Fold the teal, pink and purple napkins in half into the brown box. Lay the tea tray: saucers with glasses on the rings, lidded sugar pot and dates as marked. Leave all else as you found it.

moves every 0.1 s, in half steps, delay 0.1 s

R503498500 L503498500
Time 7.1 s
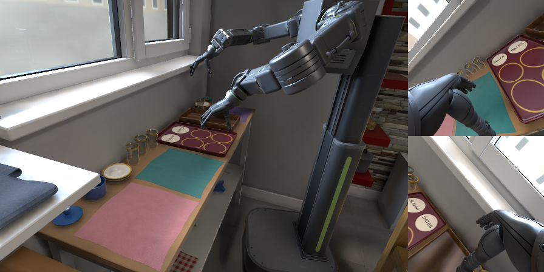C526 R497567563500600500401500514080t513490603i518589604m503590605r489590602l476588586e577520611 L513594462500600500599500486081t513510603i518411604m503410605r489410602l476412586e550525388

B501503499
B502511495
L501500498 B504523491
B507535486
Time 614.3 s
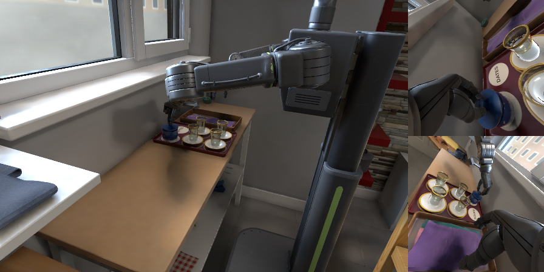C526 R521594561500600500418500443070t513498605i520580606m506581605r492534555l482533550e610530576 L465609506472596501519506402014t513475605i520450605m505448606r491464547l482465543e487543412

L501506498
L502506497
L502506497
L502506497
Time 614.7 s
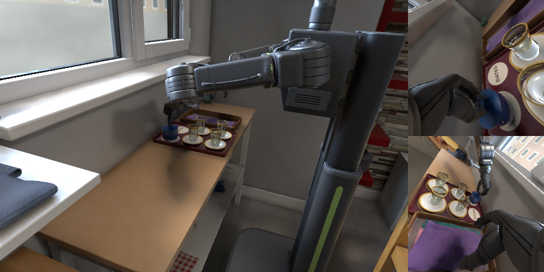C526 R521594561500600500418500443070t513498605i520580606m506581605r492534555l482533550e610530576 L465610506472596501519506402014t513475605i520450605m505448606r491464547l482465543e487544412

L502506497
L502506497
L502506497
L501508498
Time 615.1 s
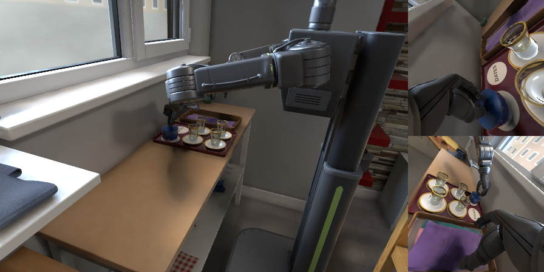C526 R521594561500600500418500443070t513498605i520580606m506581605r492534555l482533550e610530576 L465611506472596501519506402014t513475604i520450605m505448606r491464547l482465543e487544412

L501498498t500490497m500507497
Li499503499
hold
hold
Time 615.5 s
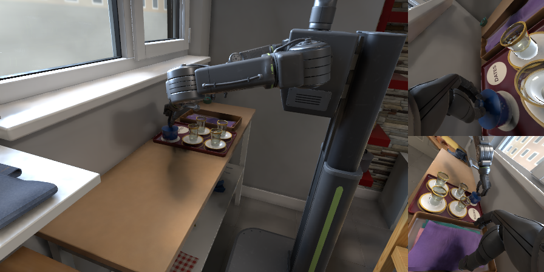C526 R521594560500600500418500443070t513498605i520580606m506581605r492534555l482533550e610530576 L465611506472596501519506402014t513475604i520450605m506448605r491464547l482465543e487544412

hold
hold
Lt500495499i500502500m500503499
Lt499500500i500501500m500501500
Lt500501500i500499500m500499500
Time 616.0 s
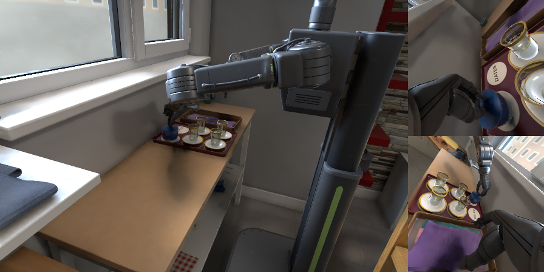C526 R521594561500600500418500443070t513498605i520580606m506581605r492534555l482533550e610530576 L465611506472596501519506402016t513476605i520450605m506447606r491464547l482465543e487544412

Lt500501500i500498500m500498500
Lt500502500i500497500m500498500
Lt500503500i500497500m500497500
Lt500504500i500494500m500496500r500500501l500500502
Lt500502500r500503503l500501503
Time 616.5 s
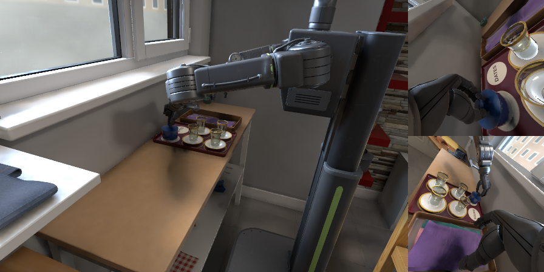C526 R521594561500600500418500443070t513498605i520580606m506581605r492534555l482533550e610530576 L465611506472596501519506402021t512479605i520446605m506444606r491464547l482465543e487544412

Lr500502505l500502505
Lr500501503
Lt500504500i500495500m500496499r500500502l500500502
Lt500507500i500492500m500493499r500500502l501500501
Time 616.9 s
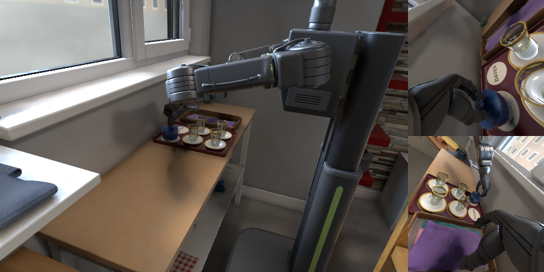C526 R521594561500600500418500443070t513498605i520580606m506581605r492534555l482533550e610530576 L465611506472596501519506402027t512481605i520442605m506441606r491466552l481467548e487544412

Ll501500501
Lr500500502l501500501
Lr500500502l500500501
Ll500500501
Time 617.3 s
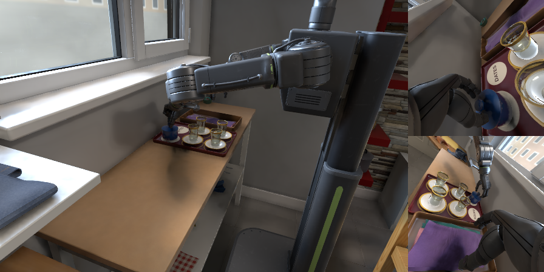C526 R521594561500600500418500443070t513498605i520580606m506581605r492534555l482533550e610530576 L465611506472596501519506402041t512487605i520434605m506434605r491466555l482467550e487544412

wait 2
L501494496
L502490497
L504482495
L506474495502502501500
L506468495
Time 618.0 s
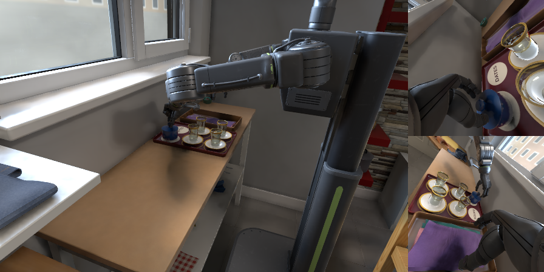C526 R521594561500600500418500443070t513498605i520580606m506581605r492534555l482533550e610530576 L465609506472596501519506402041t512487605i520434605m506434605r491466555l482467550e487543412

R501498498500502500500i500501500 L508464493
R499500502500506500500 L508464486
R498500506500514500500t500499500m500501500 L510466475m500499500
R497502513500524500500 L510470457
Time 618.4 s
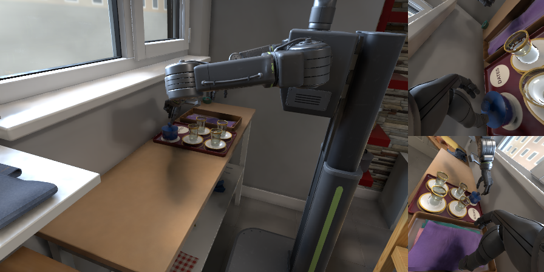C526 R521594561500600500417500444070t513498605i520581606m506581605r492534555l482533550e610530576 L466605505471596502518507402041t512487605i520434605m506434605r491466555l482467550e486541409

R495504519500534500500t500499500i500501500 L511472443t500501500i500499500
R494506524500540500500 L513474431
R492506527502544501500t500499500m500501500 L514476427
R492506529502546501500 L513478424e501480427
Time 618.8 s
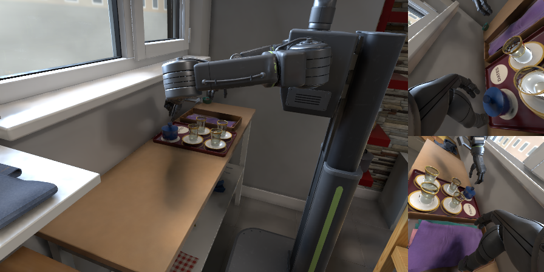C526 R520595565500600499408500462073t513497605i520582606m506582605r492534555l482533550e612530576 L468600495471596502518507402042t512488605i520433605m506434605r491466555l482467550e485538399

R492508529502546501500t500499500i500501500m500501500 L513478424m500499500e504480427
R492508529500546500500 L513478421e507476427
R492508529500546500500t500499500m500501500 L515478423t500501500i500499500
R491506528502548501500 L512478423
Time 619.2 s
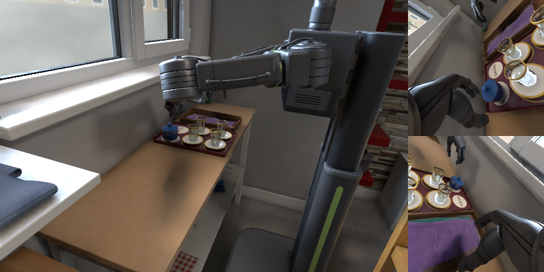C526 R519597569500600499402500482074t512496605i520583605m506582605r492534555l482533550e612530576 L470597485471596502518507402043t512488605i520433605m506433605r491466555l482467550e486535388

R491506528503548500500t500499500i500501500m500502500 L511482425500500497500
R489508530503548500500 L506486424499498494500
R490510533503548500500t500499500 L503490424499498492500
R490510533503550502500 L502492423500498490500
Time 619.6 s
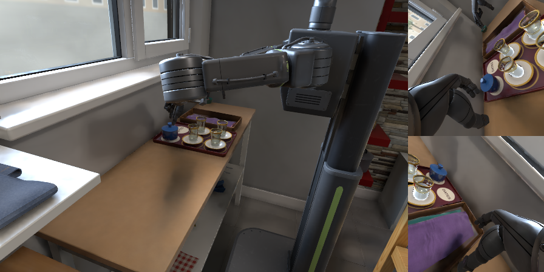C526 R517598574500600500400500507077t512494605i520584605m506584605r492534555l482533550e611530576 L471594474472596502519507402044t512489605i520432605m506433605r491466555l482467550e489533377

R491512534503550502500t500499500i499501500m500501500 L502494423500498490500
R490512533504550501500 L501496424500498490500
R490512533504550501500t500499500i500501500m500501500 L499496423500498490500
R490512533504552501500 L498496425499498489500e530478442
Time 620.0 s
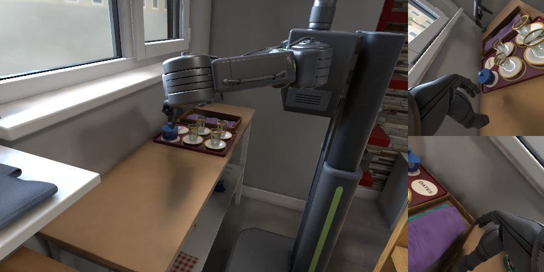C526 R515601580500600502407500536080t512493604i520586605m506585605r492534555l482533550e608531577 L471594461478598502520506402044t512489605i520432605m506433605r491466555l482467550e493531366

R490512533504552501500i500501500m500501500 L499496423499498489500e533476442
R490510533504550501500 L501496424499498489500
R489510534504550501500t500499500m499502500 L501496424500498490500
R490512533504550501500 L499496423500498490500
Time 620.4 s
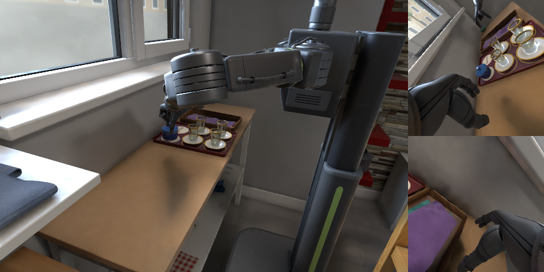C526 R514602585501600503418499557080t512493604i520587605m506586605r492534555l482533550e604534577 L471593451483598501521505402044t512489605i520432605m506433605r491466555l482467550e498528357

R490512533504550501500t500499500i500501500 L498496425500498490500
R490512533503550500500m500501500e454512500 L498496425499498489500
R490512533503550500500t500499500e450510499 L499496426499498489500
R490512535504550501500i500501500 L501496424499496489500
